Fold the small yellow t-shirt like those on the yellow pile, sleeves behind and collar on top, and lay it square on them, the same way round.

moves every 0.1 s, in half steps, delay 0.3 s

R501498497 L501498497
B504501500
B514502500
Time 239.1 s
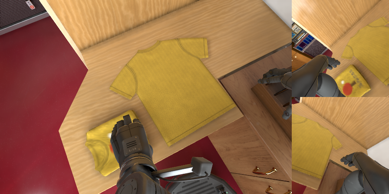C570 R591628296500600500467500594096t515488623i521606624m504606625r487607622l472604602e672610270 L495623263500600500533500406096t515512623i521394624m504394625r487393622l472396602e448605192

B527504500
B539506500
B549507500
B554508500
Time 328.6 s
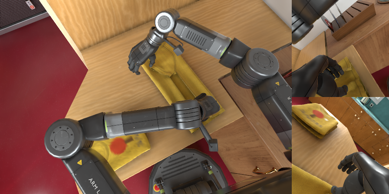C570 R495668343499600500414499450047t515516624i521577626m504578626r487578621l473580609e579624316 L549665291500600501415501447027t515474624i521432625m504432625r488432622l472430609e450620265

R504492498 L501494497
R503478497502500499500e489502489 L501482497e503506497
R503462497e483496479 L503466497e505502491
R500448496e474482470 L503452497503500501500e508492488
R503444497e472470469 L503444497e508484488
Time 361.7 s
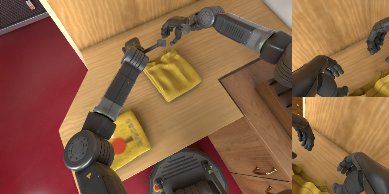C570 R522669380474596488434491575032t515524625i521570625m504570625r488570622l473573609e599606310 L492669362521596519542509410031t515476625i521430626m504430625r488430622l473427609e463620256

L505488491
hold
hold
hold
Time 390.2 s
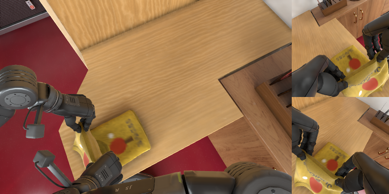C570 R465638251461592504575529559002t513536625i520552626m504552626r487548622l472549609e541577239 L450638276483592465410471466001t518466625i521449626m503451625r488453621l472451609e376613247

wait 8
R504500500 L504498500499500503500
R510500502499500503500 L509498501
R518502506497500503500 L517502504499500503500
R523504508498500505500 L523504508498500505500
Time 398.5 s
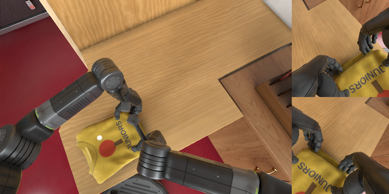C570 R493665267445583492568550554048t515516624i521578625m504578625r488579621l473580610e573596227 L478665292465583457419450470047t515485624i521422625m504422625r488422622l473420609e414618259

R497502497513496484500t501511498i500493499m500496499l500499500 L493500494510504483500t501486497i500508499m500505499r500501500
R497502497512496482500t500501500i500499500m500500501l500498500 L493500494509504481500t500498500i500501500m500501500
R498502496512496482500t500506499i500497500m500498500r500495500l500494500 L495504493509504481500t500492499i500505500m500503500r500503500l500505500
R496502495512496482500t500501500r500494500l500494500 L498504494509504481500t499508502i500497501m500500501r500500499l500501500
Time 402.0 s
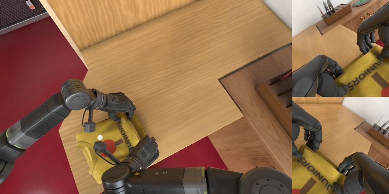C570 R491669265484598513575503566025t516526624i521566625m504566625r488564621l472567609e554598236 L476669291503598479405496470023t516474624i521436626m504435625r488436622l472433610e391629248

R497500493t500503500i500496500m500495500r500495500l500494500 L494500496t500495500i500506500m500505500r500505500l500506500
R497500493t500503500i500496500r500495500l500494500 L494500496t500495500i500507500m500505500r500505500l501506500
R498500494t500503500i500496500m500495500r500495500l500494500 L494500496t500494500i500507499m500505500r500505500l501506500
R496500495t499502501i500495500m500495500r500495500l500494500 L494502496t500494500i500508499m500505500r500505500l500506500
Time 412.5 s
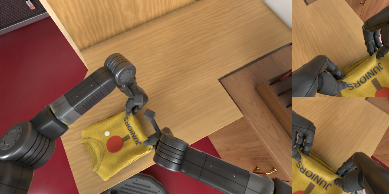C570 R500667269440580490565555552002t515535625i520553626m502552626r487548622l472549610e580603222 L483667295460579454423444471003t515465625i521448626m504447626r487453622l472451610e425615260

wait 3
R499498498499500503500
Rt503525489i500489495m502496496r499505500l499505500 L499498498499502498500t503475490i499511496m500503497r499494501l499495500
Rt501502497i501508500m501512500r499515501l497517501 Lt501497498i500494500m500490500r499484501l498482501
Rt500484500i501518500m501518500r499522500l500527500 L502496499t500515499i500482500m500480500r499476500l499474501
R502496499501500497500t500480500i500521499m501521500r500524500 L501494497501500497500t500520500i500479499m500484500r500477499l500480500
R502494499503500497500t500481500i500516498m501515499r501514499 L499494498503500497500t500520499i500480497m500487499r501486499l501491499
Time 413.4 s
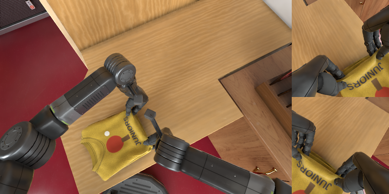C570 R500667269439579490564556552003t515536625i521554626m502553626r487550622l472551610e580603221 L483667295460579454422444471003t515465625i521447626m504446626r487450622l472449610e426615260

R499492498503500497500t500492499i500508499m501507499r501507499l501505499 L497494499502500495500t500508500i500491499r501493499l502494498
R499492498503500497500t500499500i500502500r501502499 L500492500502500495500t500501500i500498500
R499494498503500497500 L502492499502500495500
R502494499505500496500i500499500 L504492498502500495500t500498500
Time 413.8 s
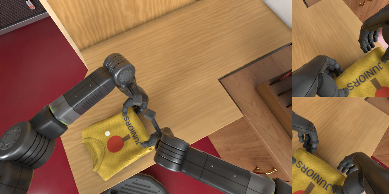C570 R500666269441580491565555552042t515518624i521575625m504575626r487574622l472576610e580602221 L483667295461580455421446471042t515483624i521425625m504427625r487426622l471427610e425615260

R503492501504500494500 L504492500
R505490502 L505490502502500495500
R505488502504500494500e498484505 L505488502504500494500
R505486502506500493500 L505488502503500492500
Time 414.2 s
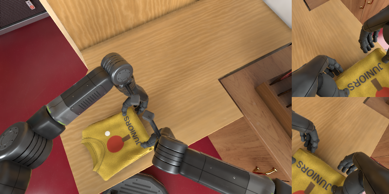C570 R500666269443582492567552553043t515518625i521575625m504576625r488576622l472577609e580602222 L484665296464582455419449470042t515482624i521425626m504425625r487424621l473422609e423616260

R503482501508500492500 L505484502502500490500
R502480499508500492500 L503478503504500490500
R501474497509500490500 L501472502505500487500
R500468496511500485500 L498466501506500482500
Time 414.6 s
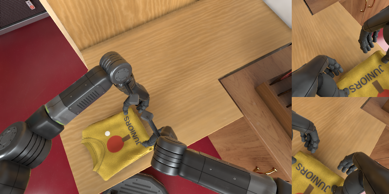C570 R502664270446584495569547555042t515518625i521575625m504576625r488576622l472577609e579599223 L485664297468584457417453470042t515482624i521425626m504425625r487424621l473422609e423616260

R498458490514500481500 L491460499507500480500
R495454487516500480500 L485454500510500476500
R488450481517500480500 L481450497511498474500e440500493
R485448480517500478500 L478448494510498472500
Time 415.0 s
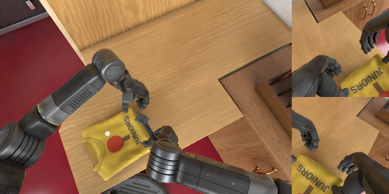C570 R503659270453588501573538558042t515518625i521575625m504576625r488576622l472577609e578596224 L486658297477589460413463468042t515482624i521425626m504425625r487424621l473422609e419616260

R483450479517500478500 L475450493509500475500
R483456481516500480500e462466523 L474456494508500477500
R486466482515500483500e465468519 L478464494507500480500
R489472483512500486500 L482472493506500484500
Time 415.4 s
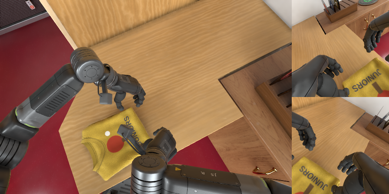C570 R501649267467594511577520561042t515518625i521575625m504576625r488576622l472578609e574589227 L483649297493594466408481466042t515482624i521425626m504425625r487424621l473422609e407616259

R492480486507500491500 L489480494504500490500
R496488491504500494500 L492488497501500493500
R498494496
L499496498
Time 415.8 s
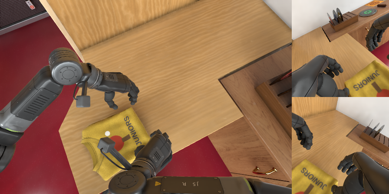C570 R498643265477595520578506562042t515518625i521575625m504576625r488576622l472578609e567583231 L479643297505596471406495465042t515482624i521425626m504425625r487424621l473422609e398618256

R501498497
hold
hold
hold
R503496497t500497500i500503500m500502500r500503500l500503500 L496492495t500503500i500497500m500497501r500497500l500497500
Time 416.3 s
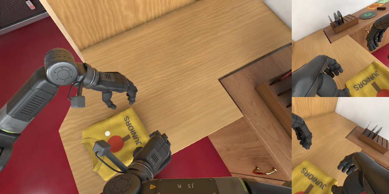C570 R498642264479596521578504562042t515518625i521575625m504576625r488576622l472578609e565582232 L478642297507595471406497465042t515482624i521425626m504425625r487424621l473422609e396619256

R505494496t500492500i500508500m500508500r500509500l501507500 L488486492501500502500t500509500i500492500m500491501r500491500l500493500
R510490493499502503500t500487500i500514500m500513500r500514500l501513499 L475474487500500504500t500514500i500486500m500486500r500486500l500487500
R513486490t500483500i500517500m500517500r500516500l500515498 L464466482498500505500t500517500i500483500m500483500r500484500l500485498
R517484489497502503500t500482499i500517500m500518500r500514500l500515496 L453462481499498507500t500517500i500482500m500482500r500486500l500485495
R519484488497502503500t500483499i500516500m500518500r500517500l499513494 L447464477497498508500t500517499i500484499m500483500r500484500l500490495
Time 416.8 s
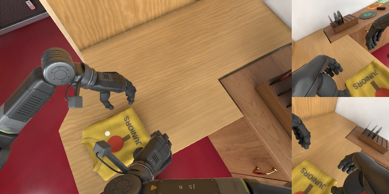C570 R498641264479596521578504562052t515514625i521580625m504580625r488581622l472582609e565582232 L477641296507596471406496465052t515487624i521420626m504420626r487419621l473417609e395618255

R519482488498502505500t500487498i500511499r500513500l500509495 L443468474497500508500t500512498i500490498m500488499r500490500l500493496
R519482488498502505500 L443472474497500508500r500493500l499494497
R519482488497502503500 L442476475497498508500i500498499m500498500r500496500l499494497
R519482488497502503500l499504498 L442478475497496508500t500501500l499494497
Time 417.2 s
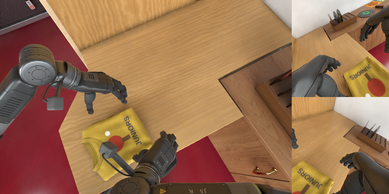C570 R502639262477595519579507561096t515492624i521602625m504603626r488602622l472599605e569581230 L467634292503595470407491464096t515508624i521397625m504398626r487399622l473403606e389615254

R519482488497502503500 L439480474497498508500
R519482488497502503500 L438480472497498508500
R521482487497502503500 L437482470497498508500
R521482487497502503500 L437484470495498509500e455480471
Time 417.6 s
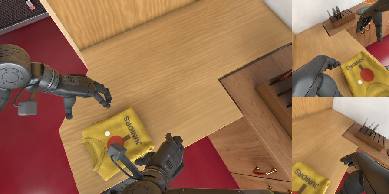C570 R505635260474595518580510559096t515487623i521605624m504606625r488607622l473602603e573580227 L455629288498595468408486463096t515512623i521399626m504394625r487393622l472396603e380612251

R521484487497502503500 L436488471495498509500
R519484488497502503500 L436488471497498508500
R518484490497502503500 L440492471496498506500
R516484491497502503500 L446494475496498506500
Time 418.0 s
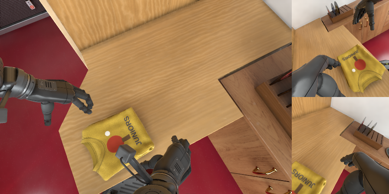C570 R509632258472595516580514558096t515487623i521605624m504606625r488607622l472604602e578579224 L442626282494594466410480462096t515512623i521399626m504394625r487393622l472395602e371609245

R514488492 L459496480498498505500
R510492492499500503500 L472496486
hold
hold
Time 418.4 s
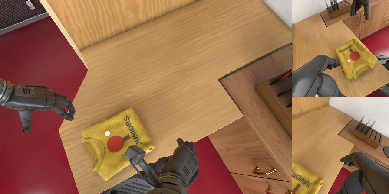C570 R512629256470594515581516557096t515487623i521605624m504606625r488607622l472604602e582578221 L430625277490593464411476461096t515512623i521399626m504394625r487393622l472395602e363606239

R502498499
hold
L501498497
hold
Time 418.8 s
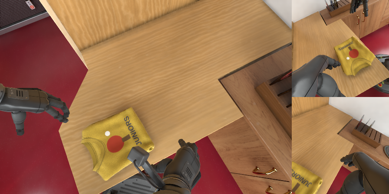C570 R512629255469594515581517557096t515487623i521605624m504606625r488607622l472604602e583578219 L427625276490593464411475461096t515512623i521399626m504394625r487393622l472395602e360605236

hold
R503498497 L503498497
hold
hold
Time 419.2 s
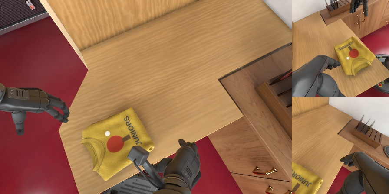C570 R512629256469594515581517557096t515487623i521605624m504606625r488607622l472604602e583578219 L427625276490593464411475461096t515512623i521399626m504394625r487393622l472395602e360605236

hold
hold
hold
hold
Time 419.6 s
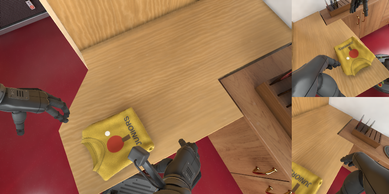C570 R512629255469594515581517557096t515487623i521605624m504606625r488607622l472604602e583578219 L427625276490593464411475461096t515512623i521399626m504394625r487393622l472395602e360605236

done
